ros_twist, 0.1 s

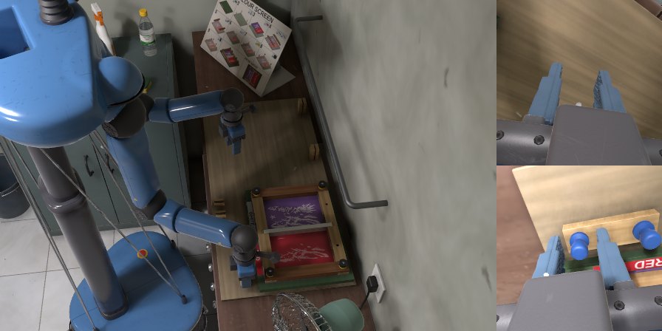R 261 -500 44, 0 0 -100, 39 92 0, 38. L 454 -78 124, -1 0 -100, 6 100 0, 38. Base. Camera -119 -1191 1547, 31 55 -77, 87 -50 0

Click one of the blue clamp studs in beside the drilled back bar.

right_twist: {linear: {x: 0.000, y: 0.000, z: 0.000}, angular: {x: 0.00, y: 0.00, z: 0.00}}
right_gripper: {position: 0.000}
left_twist: {linear: {x: 0.000, y: 0.000, z: 0.000}, angular: {x: 0.00, y: 0.00, z: 0.00}}
left_gripper: {position: 0.038}
cmd_vel: {linear: {x: 0.000, y: 0.000}, angular: {z: 0.00}}
